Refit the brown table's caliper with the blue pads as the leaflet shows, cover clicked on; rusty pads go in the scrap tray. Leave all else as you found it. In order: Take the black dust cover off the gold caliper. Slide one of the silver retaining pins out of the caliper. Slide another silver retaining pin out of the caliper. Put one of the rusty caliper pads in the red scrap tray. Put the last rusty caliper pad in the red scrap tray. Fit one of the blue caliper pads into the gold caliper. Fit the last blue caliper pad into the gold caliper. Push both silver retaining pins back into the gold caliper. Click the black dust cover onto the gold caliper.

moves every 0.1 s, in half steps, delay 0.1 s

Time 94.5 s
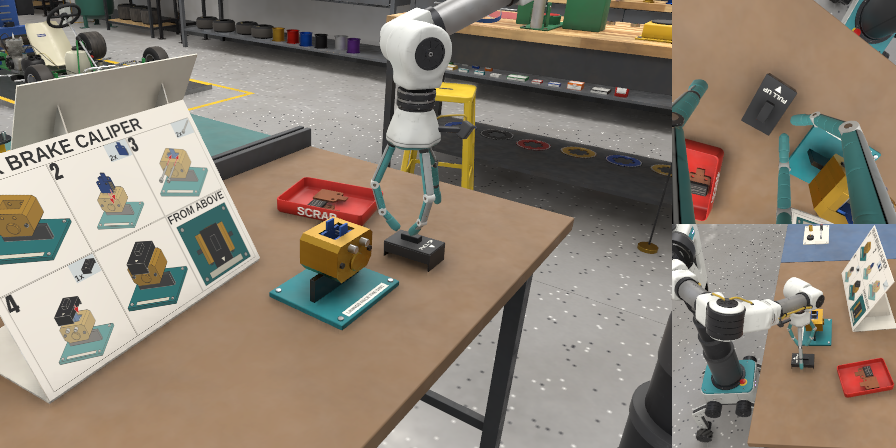C526 R533613480501600500441500420086t500386692i515508700m485509700e607503510

hold
hold
hold
Rt500514507i510506500m490506500
Rt500515506
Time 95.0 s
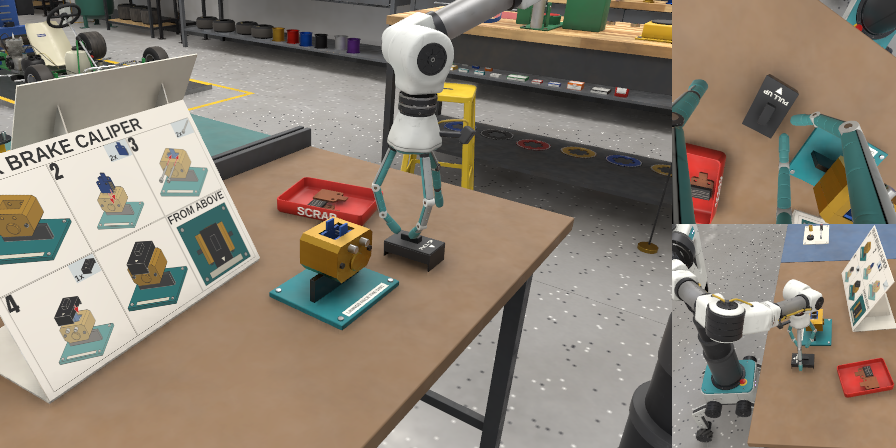C526 R534614480500600500439501421086t500386692i515508700m485509700e608503510

hold
Rt500507501
Rt500508501
Rt500509501
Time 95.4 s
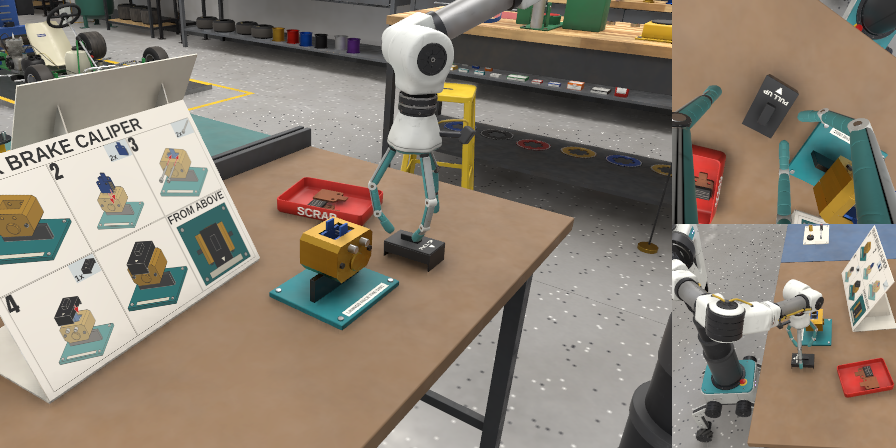C526 R534614480500600500439501421091t500402698i525514700m476514700e608503510

Rt500509501
Rt500510501
Rt500510501
Rt500510500
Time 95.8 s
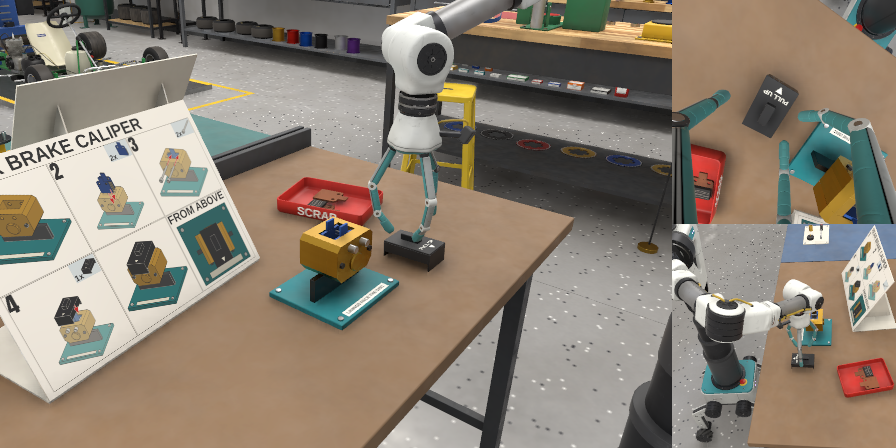C526 R534614480500600500439501421083t500414700i525514700m475514700e608503510

Rt500509500
Rt500507500
Rt500504500
hold
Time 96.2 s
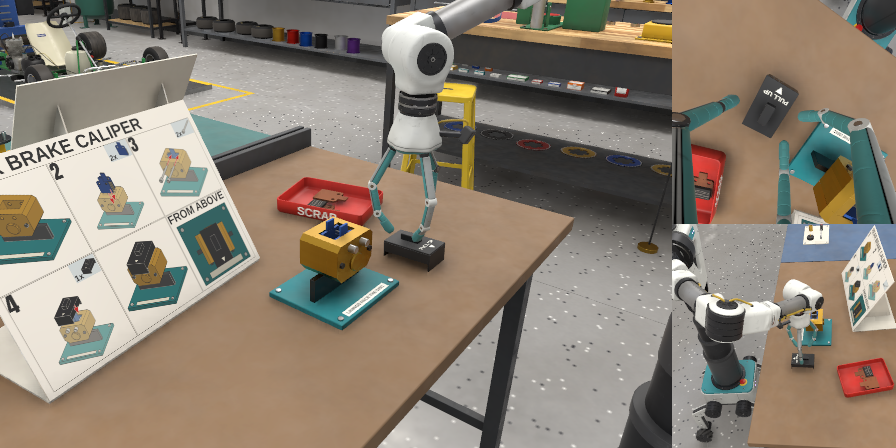C526 R534614480500600500439501421075t500426700i525514700m475514700e608503510

R501504498e510516503
R504518498e508520503
R506532499e508524503
R504542498499500502500e497524500
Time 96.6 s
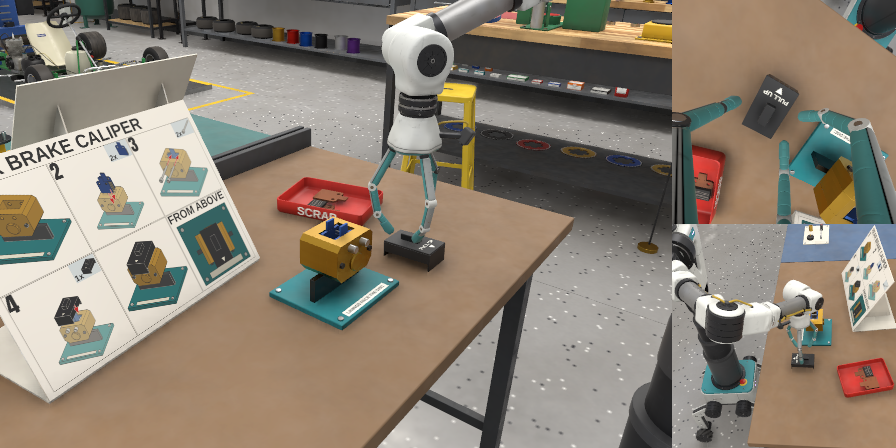C526 R534615480500600500439500421073t500428700i525514700m475514700e608505511

R504544498
R502544497
R501534498
hold
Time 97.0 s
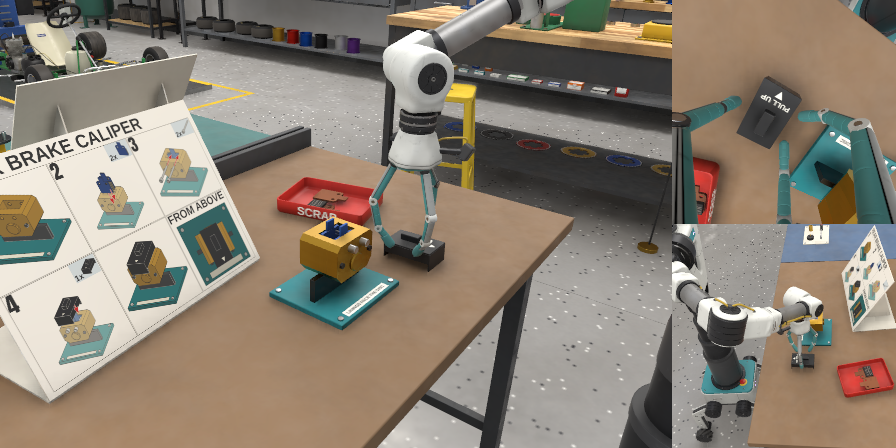C526 R534622480500600500439500421073t500428700i525514700m475514700e607508511

hold
R501500496500500500500
hold
hold
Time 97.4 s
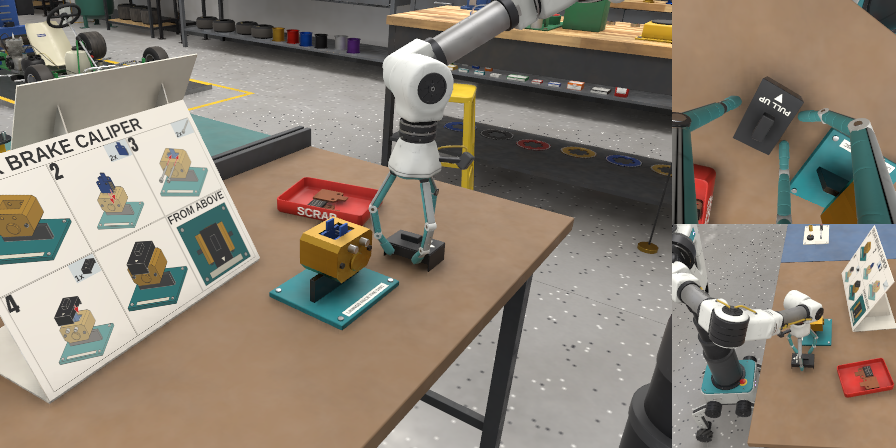C526 R534625480500600500439500421073t500428700i525514700m475514700e606509511

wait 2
Rt500521500i487492499m515491498
Rt500525501i480488494m520488494
Rt500525500i480488493m520488493
Rt500525498i480488492m519488492
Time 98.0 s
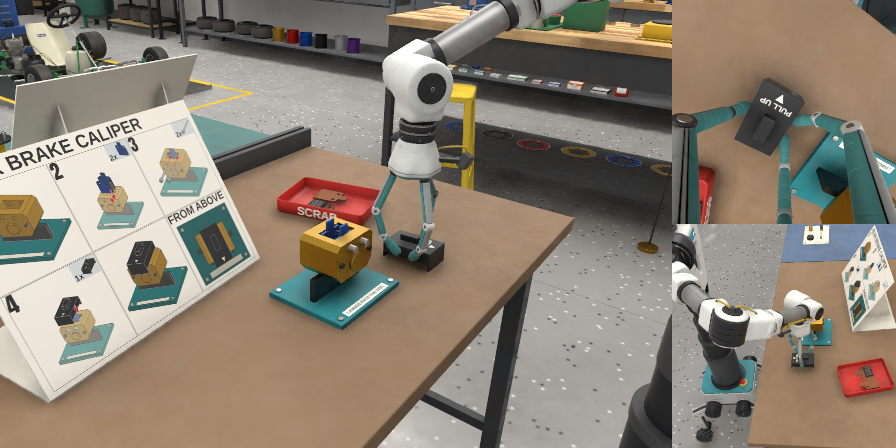C526 R534625480500600500439500421046t500443701i513509698m488509698e606510511

Ri482487491m517485491
Ri484484491m515482491
Ri487482491m513481491
Ri489483493m512482492
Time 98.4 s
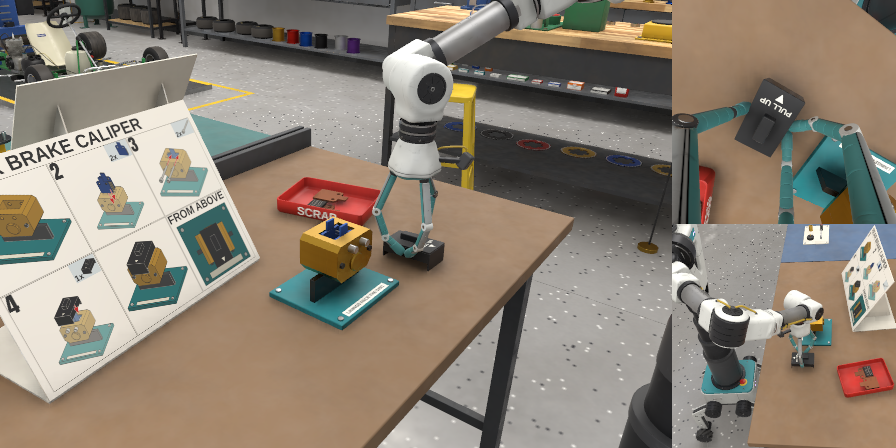C526 R534625480500600500439500421039t500445700i506509695m493509695e606510511

Ri490484494m511482493
hold
hold
R500478497
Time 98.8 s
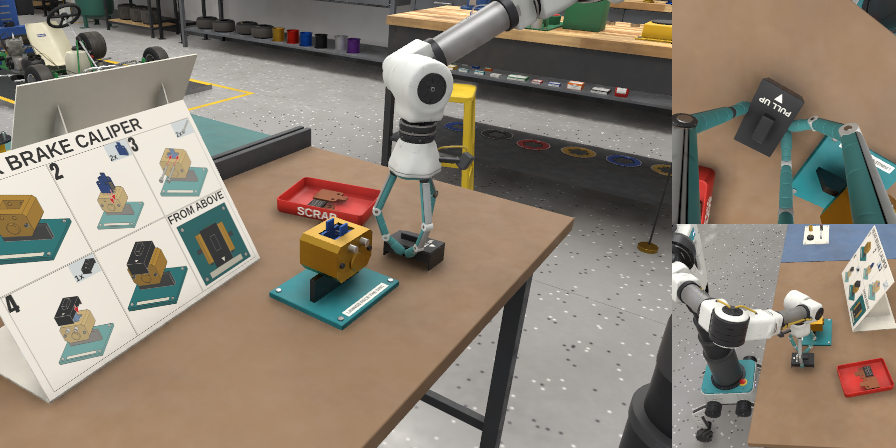C526 R534625480500600500439500421039t500444700i507508695m493508695e606510511

R500458497
R496434495
R497416490502500501500
R490392483503500502500e517456497
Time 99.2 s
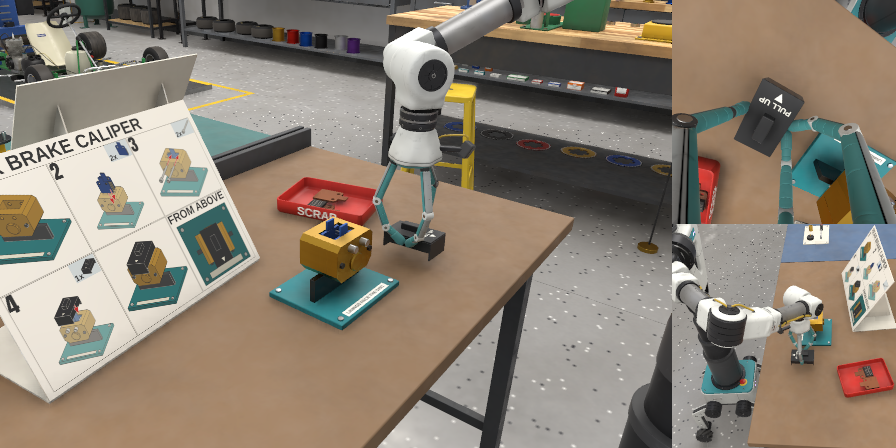C526 R534620480500600500439499421038t500444700i507508695m493508695e608508511

R482372474503500502500e511444495
R467364461505500504500e493442492
R451370444e465442487
R426396428503500502500e425452480
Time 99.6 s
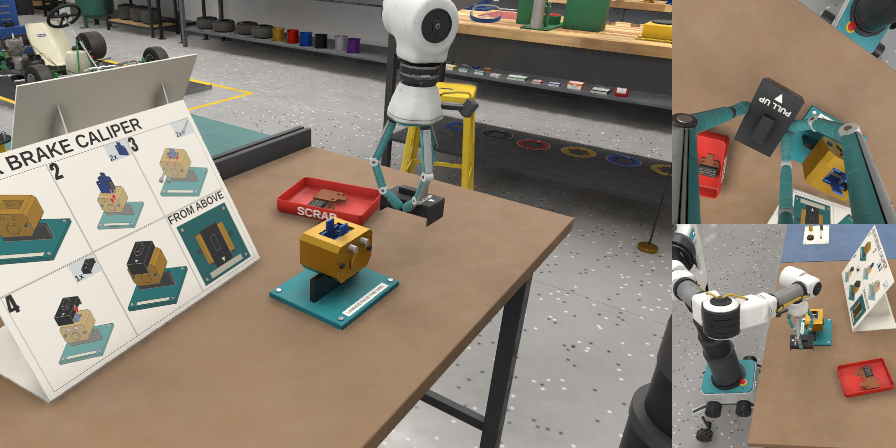C526 R530599476497600502439500421038t500444700i507508695m493508695e609500510

R404428415e394458472
R387458404e371470463
R382480401
R391498408
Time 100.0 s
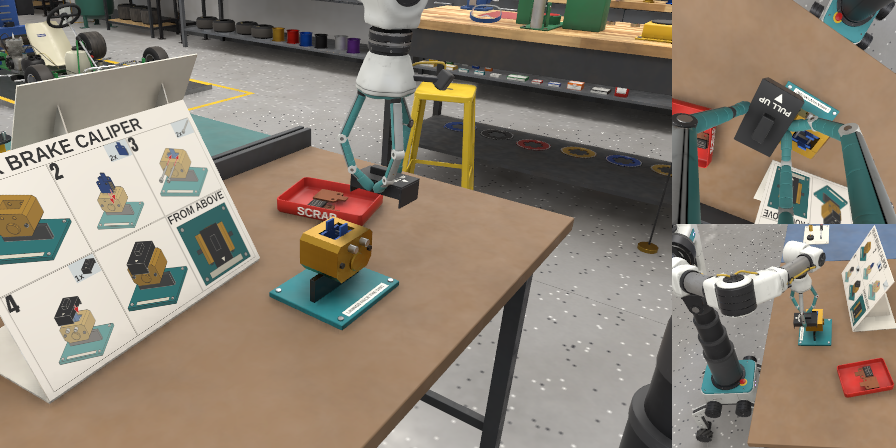C526 R515588463497600503439500421038t500444700i507508695m493508695e594492506

R409516421
R439532445
R465540470
R486532485
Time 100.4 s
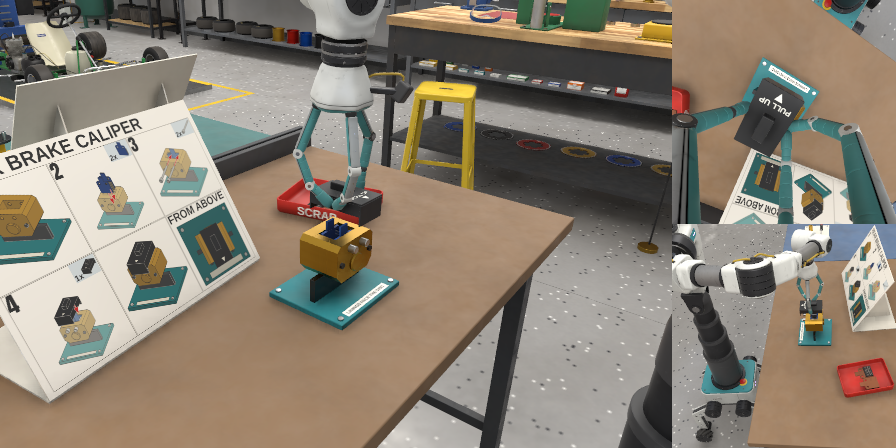C526 R501591451497600503439501421038t500444700i507508695m493508695e575492498

R496518495
hold
hold
hold
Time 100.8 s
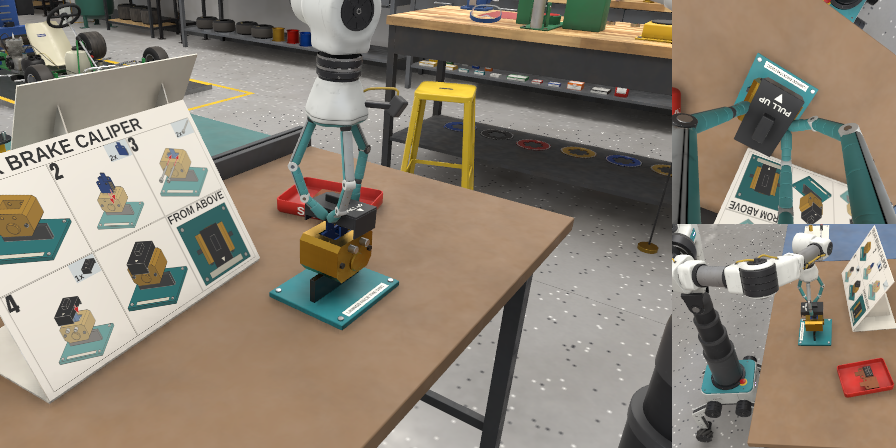C526 R500594451497600502439500421038t500444700i507508695m493508695e572495497

hold
R500500497
R500504497502502497500
R500508497505502494500
R500510497508504493500
R500512497506502495500
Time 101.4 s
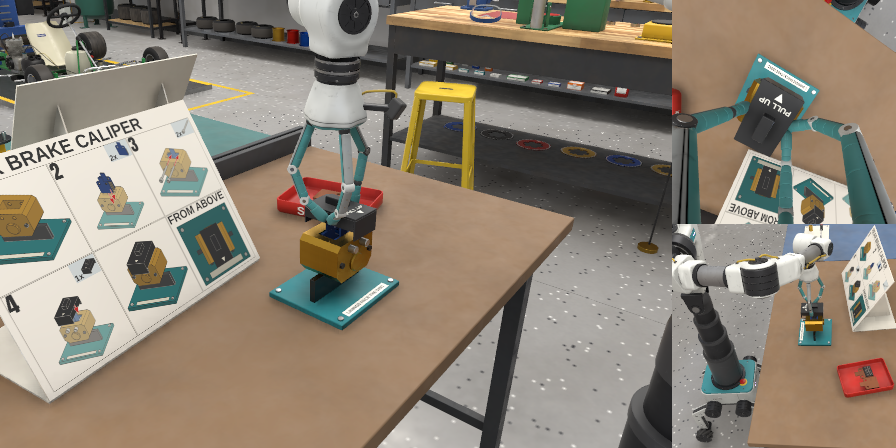C526 R500595451499600504438502421038t500444700i507508695m493508695e571495496

R500512497
R500514497
R501514498
R502514497
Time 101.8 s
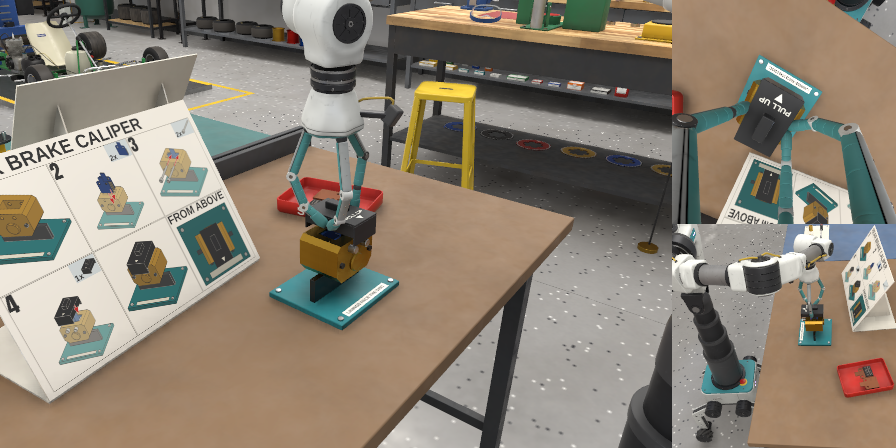C526 R500598451500600506438505422038t500444700i507508695m493508695e568495495

R502514497
R501514496
R501514496
R500512497
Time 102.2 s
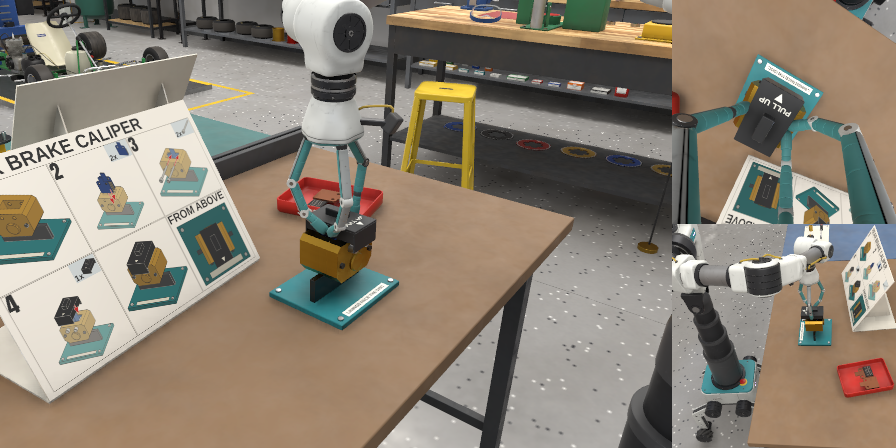C526 R500600451500600506438505422038t500444700i507508695m493508695e568497495

R500512497
R501516498
R501520498
R501522498
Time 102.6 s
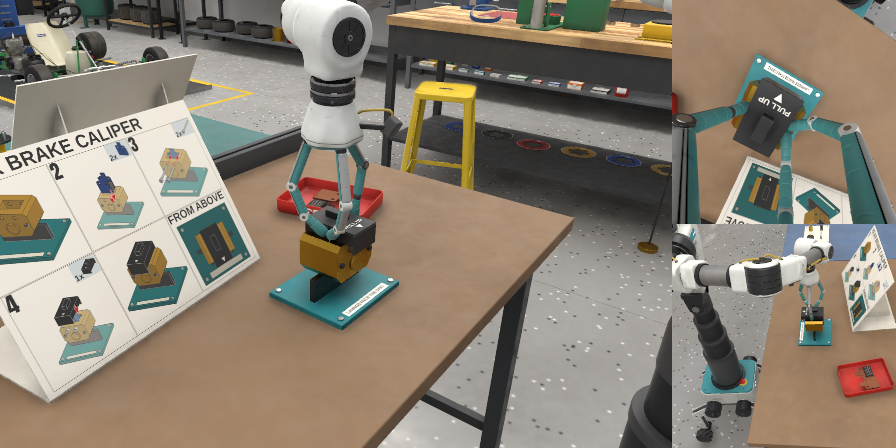C526 R500601451500600506438505422038t500443700i506507695m494507695e567498495

R501526498498500499500
R503528500
hold
hold
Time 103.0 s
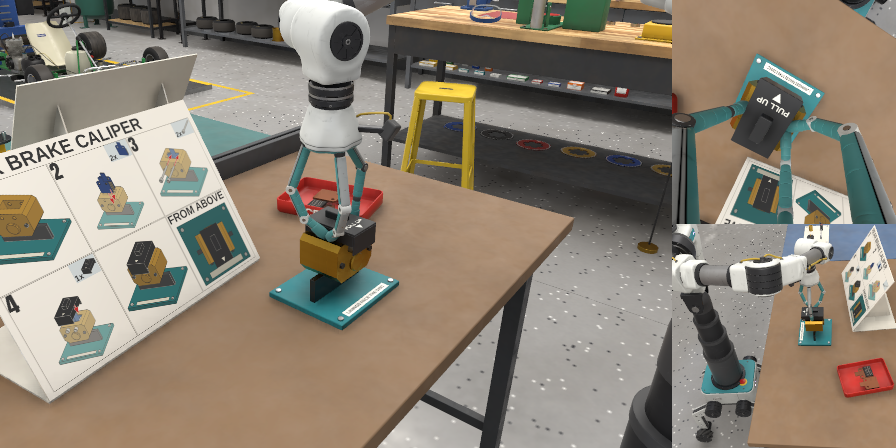C526 R500602451501600507438506422036t500442700i505506694m495506694e566498494

hold
R504512501
R504502501e511496505
R504494501e512492507
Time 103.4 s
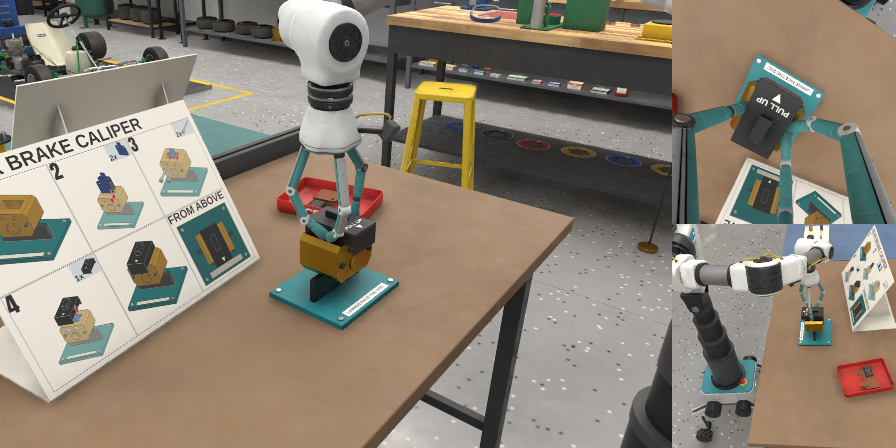C526 R500602451502600507438507422036t500442700i505506694m495506694e566498494

R503486500e512492507
R504486498
hold
hold
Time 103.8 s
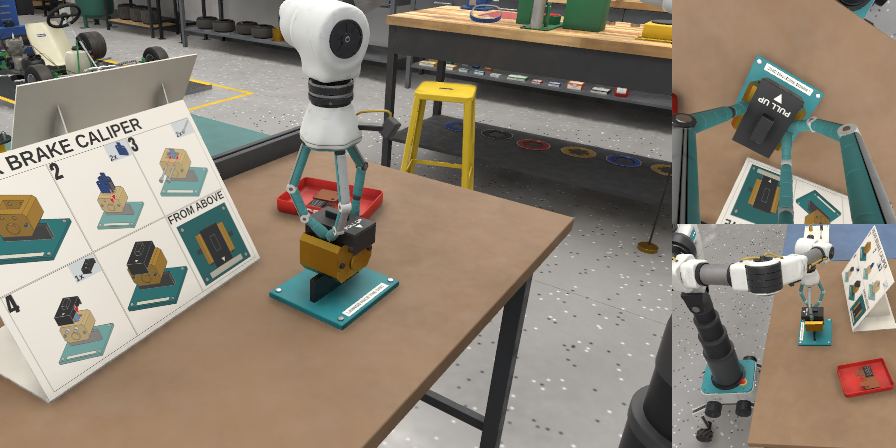C526 R500602451501600506438506422037t500443700i505507695m495507695e567497494

R502490497
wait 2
Rt500512500i496492497m505491497
R501488496t500499500i499500500m501500500
Ri501500500m499500500
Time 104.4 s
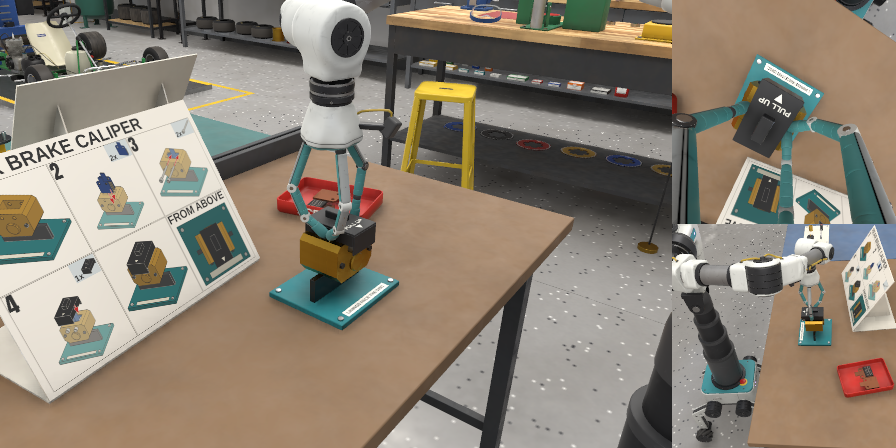C526 R500602451501600506438505422037t500443700i505507695m495508695e567497495

R501484496t500498500i502500500m499500500
R502472497497500500500t500499500i502500500m498500500
R504454498493500502500t500498500i503501500m497501500
R511430495492500501500t500491500i515507502m484507502
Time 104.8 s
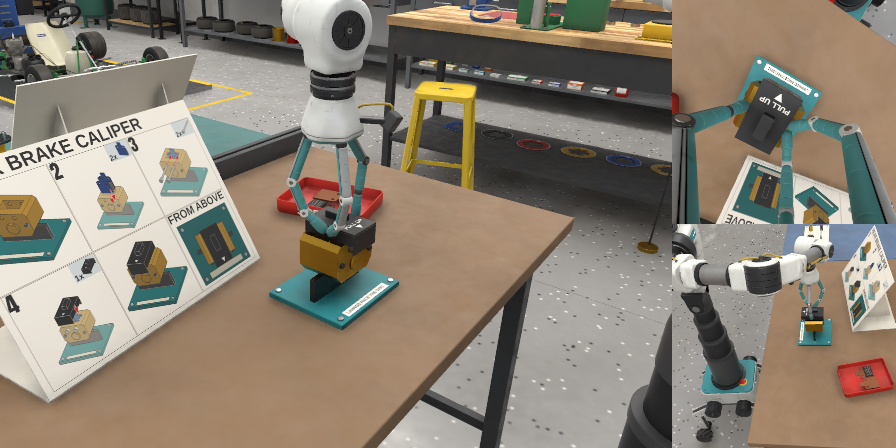C526 R500599451501600505438504422042t500440700i507509696m493509696e568496495

R518408489492500501500t500485500i526512503m473512503
R531380478t500483499i534516503m466516503
R540364470t500484499i534517501m466517501
R540374470t500484499i528515500m472515500
